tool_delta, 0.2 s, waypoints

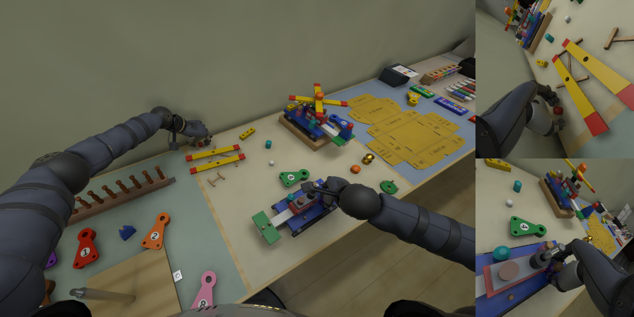R 278 566 280, 2 100 -2, 34 1 94, 17, tips 15 31 124, 24 63 125, 6 63 124, -10 43 56, -22 42 51. L -162 605 562, -8 97 24, -95 0 -31, 36, tips 15 -22 125, 24 -72 125, 6 -72 126, -10 -40 67, -22 -39 59. Base. Head 0 52. Camera 622, 0 78 62, 100 0 0

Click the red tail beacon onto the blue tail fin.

R500500500500500500485t501511497i499493498m500497499r500500500l501500501 L500500500500500500483t500489500i500511500m500512500r500500500l500500500 B500500500 E500499
